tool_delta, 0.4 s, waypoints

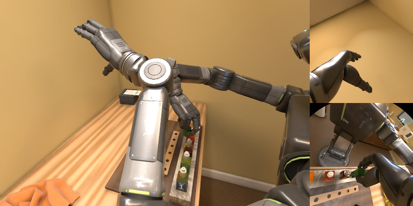R 110 372 456, 0 100 1, 64 1 -77, 22, tips 16 29 124, 24 66 125, 5 65 125, -10 42 56, -22 42 51. L -161 87 449, -74 34 58, 27 94 -21, 96, tips 15 12 123, 21 -106 124, 4 -106 125, -13 -107 122, -28 -104 102. Camera 574, -1 49 87, 100 2 0

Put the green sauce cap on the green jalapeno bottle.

R460541522500499461485t501518494i499491497m500491496r500500500l500500500 L499500499
